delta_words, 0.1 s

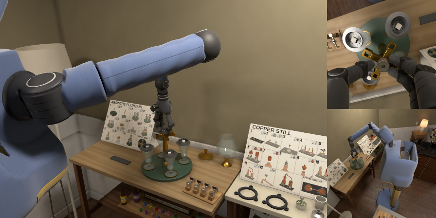R -31 646 1400, 0 100 -1, -60 0 80, 31, tips 0 -27 176, 15 26 178, -15 26 178. Base. Camera 891, -2 35 94, 100 6 0

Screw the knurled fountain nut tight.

R right 1 away 1 ccw 25 open 1t500500500i500500500m500500500 B500500500
